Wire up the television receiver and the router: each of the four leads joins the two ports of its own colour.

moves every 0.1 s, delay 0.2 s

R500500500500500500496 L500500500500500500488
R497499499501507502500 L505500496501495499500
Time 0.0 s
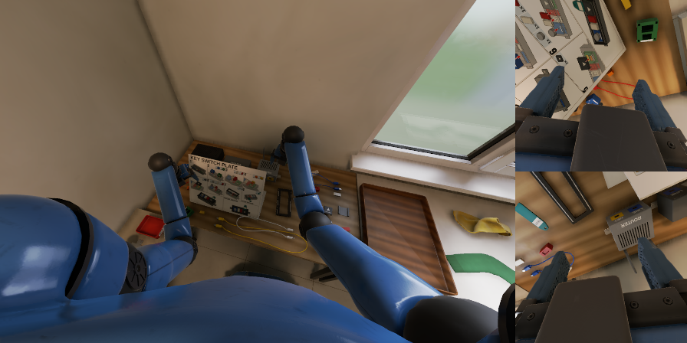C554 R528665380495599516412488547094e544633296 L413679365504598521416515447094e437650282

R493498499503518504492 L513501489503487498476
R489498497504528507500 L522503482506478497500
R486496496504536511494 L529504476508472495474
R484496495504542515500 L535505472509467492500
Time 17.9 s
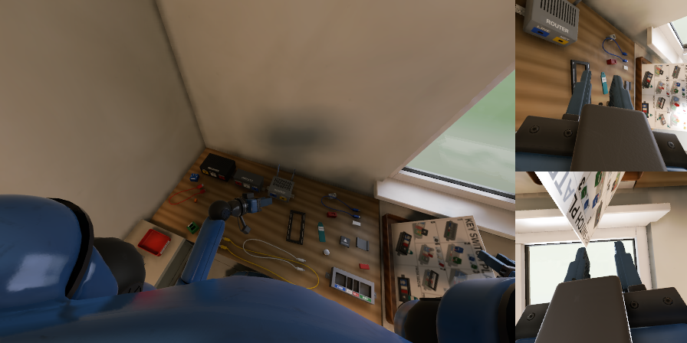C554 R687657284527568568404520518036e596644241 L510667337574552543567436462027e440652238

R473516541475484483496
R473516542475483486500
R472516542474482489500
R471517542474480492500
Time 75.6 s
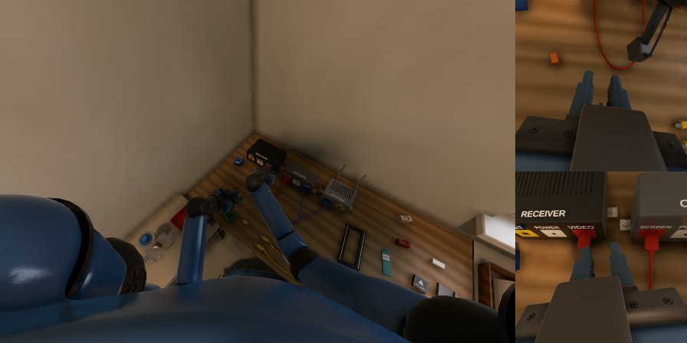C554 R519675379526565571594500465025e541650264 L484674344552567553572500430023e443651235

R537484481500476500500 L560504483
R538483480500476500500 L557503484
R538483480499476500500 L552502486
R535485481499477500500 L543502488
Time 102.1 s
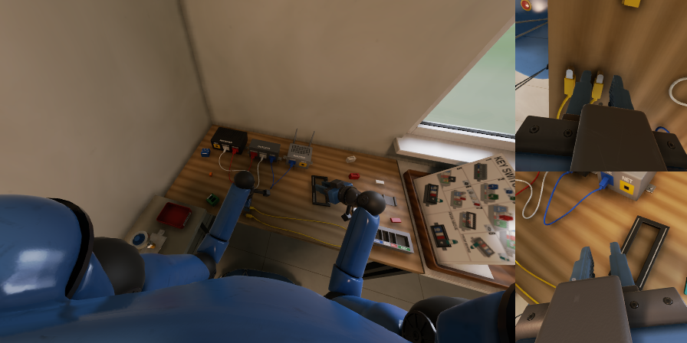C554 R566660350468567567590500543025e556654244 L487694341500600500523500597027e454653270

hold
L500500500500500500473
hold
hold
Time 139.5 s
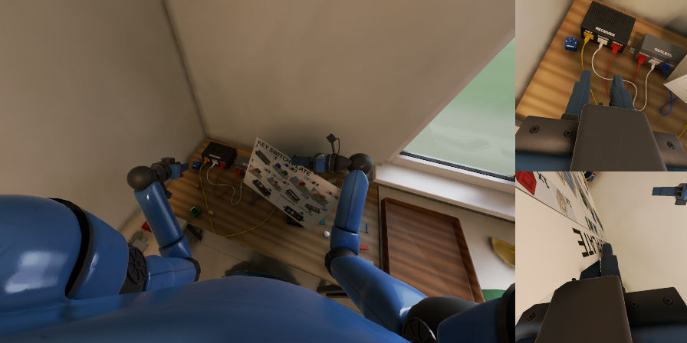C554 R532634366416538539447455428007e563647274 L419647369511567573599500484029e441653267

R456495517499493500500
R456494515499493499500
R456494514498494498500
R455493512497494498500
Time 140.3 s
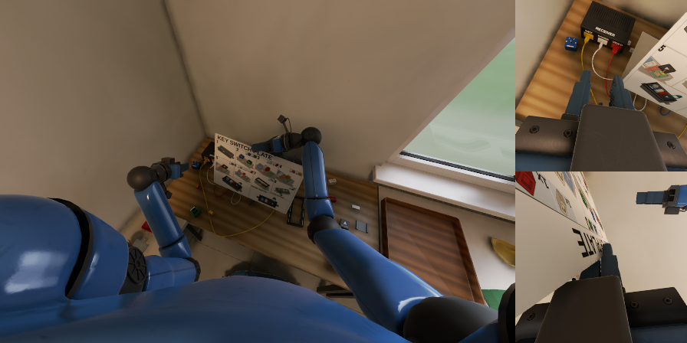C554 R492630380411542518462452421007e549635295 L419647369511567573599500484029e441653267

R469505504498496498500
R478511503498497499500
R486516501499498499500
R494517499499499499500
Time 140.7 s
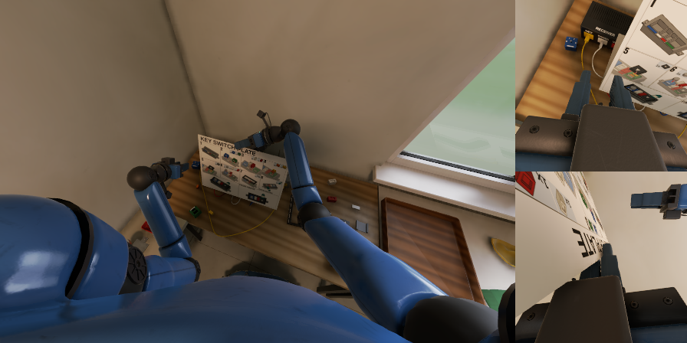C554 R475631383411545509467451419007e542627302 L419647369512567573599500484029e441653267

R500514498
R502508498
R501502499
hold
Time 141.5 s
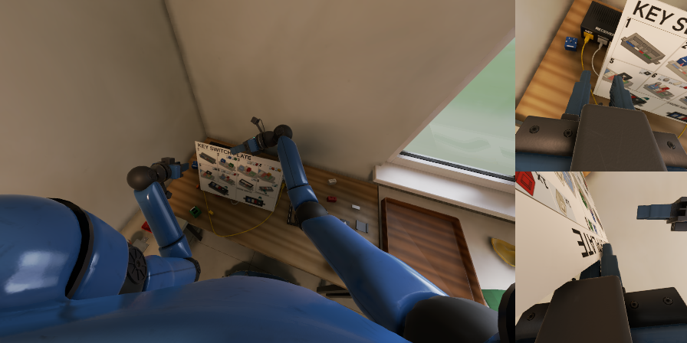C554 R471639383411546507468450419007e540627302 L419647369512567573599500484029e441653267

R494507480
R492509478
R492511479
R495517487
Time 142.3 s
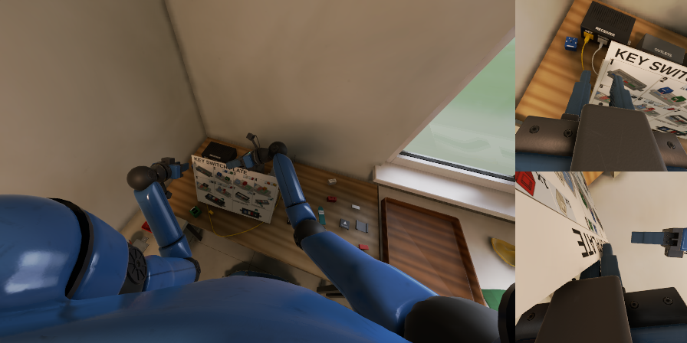C554 R467651372411546507468450419007e539636291 L419647369512567573599500484029e441653268

R508510519
R507508515
R506506511
R503504506
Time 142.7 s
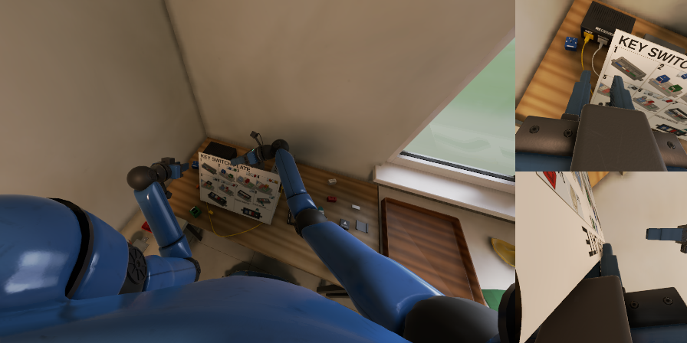C554 R470655381411546506468450420006e540631298 L419647369512567573599500484029e441653267

hold
hold
hold
R500500500500500500540
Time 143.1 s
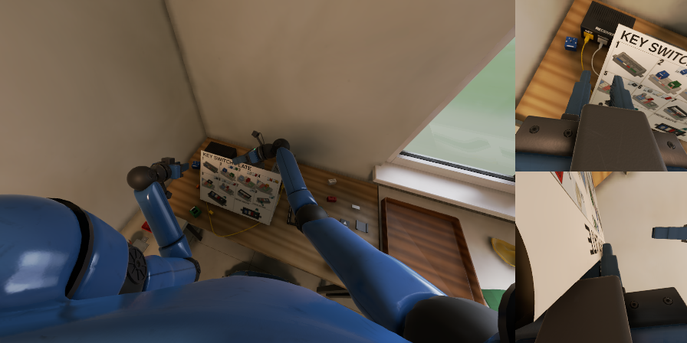C554 R471657383411546507468450420006e540629301 L419647369512567573599500484029e441653268

R500500500500500500540
R500500501500500500540
R500500501500500500540
R500500500500500500540
R500499500500500500528
hold
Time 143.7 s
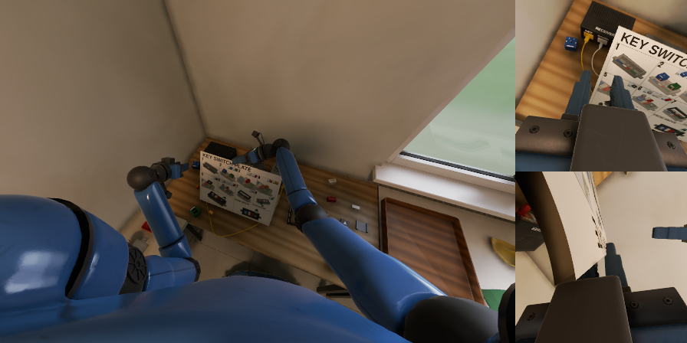C554 R471657383411546507468450420022e540628301 L419647369512567573599500484029e441653268

hold
R500500499
hold
hold
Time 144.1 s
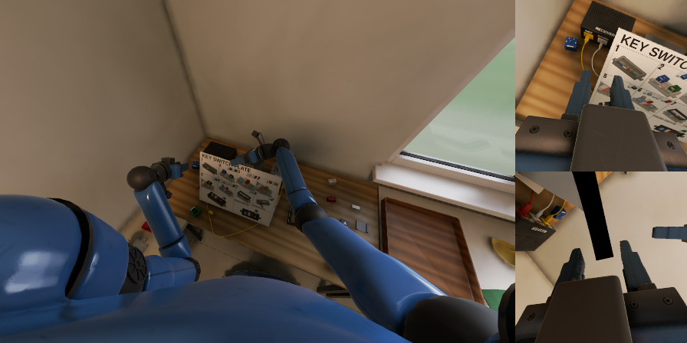C554 R471657383411546507468450420050e540628301 L419647369512567573599500484029e441653268

hold
R505494502
R510487504
R515481505
R519478506
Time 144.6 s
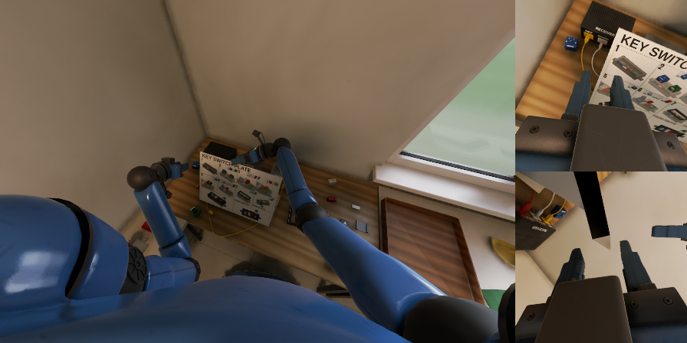C554 R473655383411546507468450420050e541628301 L419647369512567573599500484029e441653267

R521476507
R521475507
R520476505
R519478503
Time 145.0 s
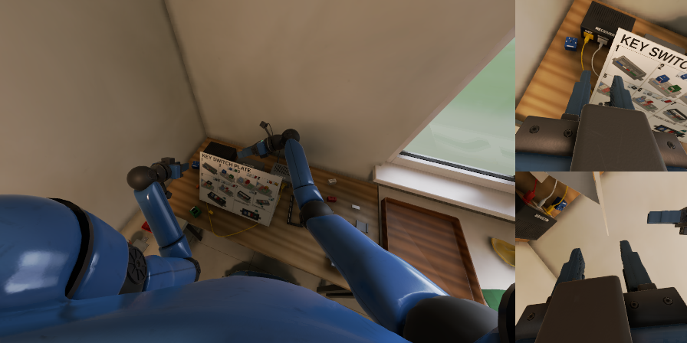C554 R481645386411546507468450420050e544627303 L419647369512567573599500484029e441653268

R521475501
R524472500
R521475499
R516482499
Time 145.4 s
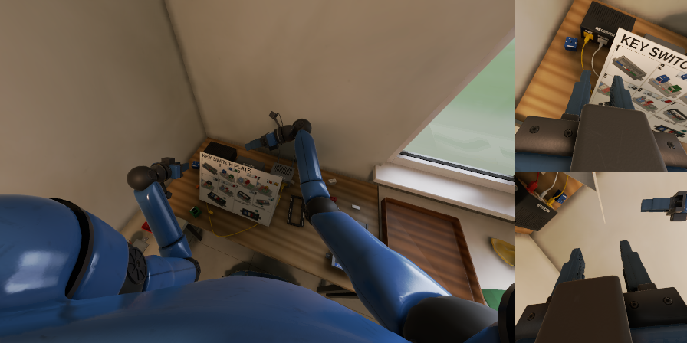C554 R491634387411546507468450420050e548625305 L419647369512567573599500484029e441653267

R508490499
hold
hold
hold
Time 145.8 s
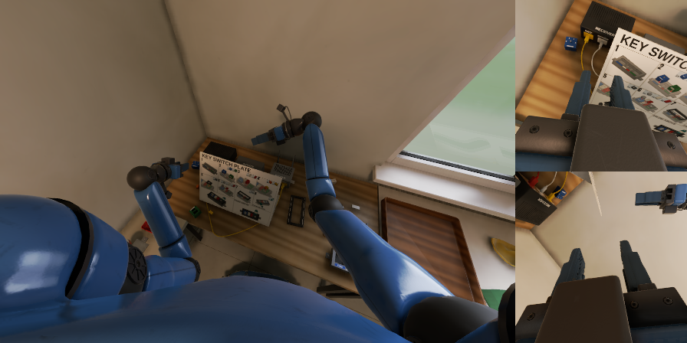C554 R496628387411546507468450420050e551624306 L419647369512567573599500484029e441653268

R500500500
hold
hold
hold
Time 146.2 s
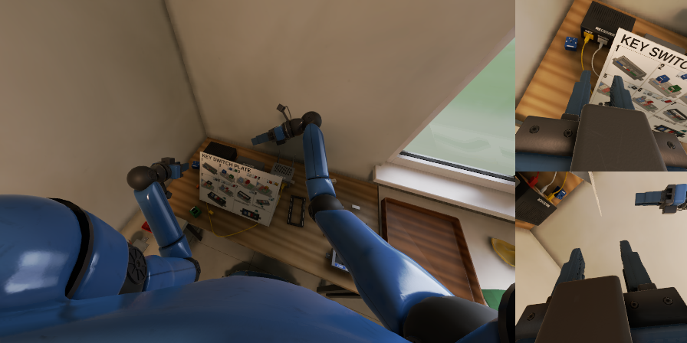C554 R496628387411546507468450420050e551624307 L419647369512567573599500484029e441653268

hold
hold
hold
hold
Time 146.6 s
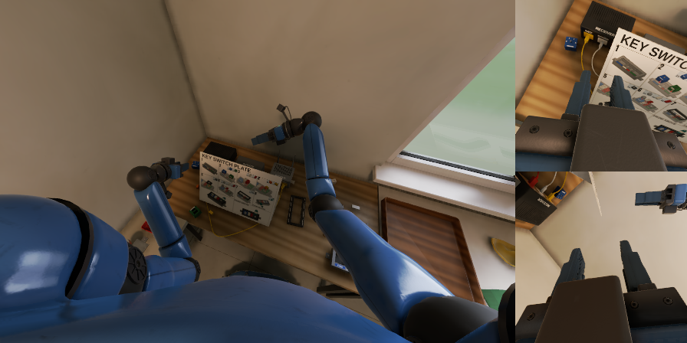C554 R496628387411546507468450420050e551624307 L419647369512567573599500484029e441653267

hold
hold
hold
hold
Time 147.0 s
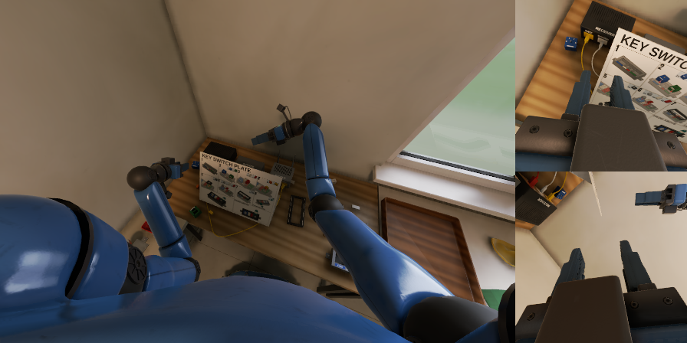C554 R496628387411546507468450420050e551624307 L419647369512567573599500484029e441653267

done
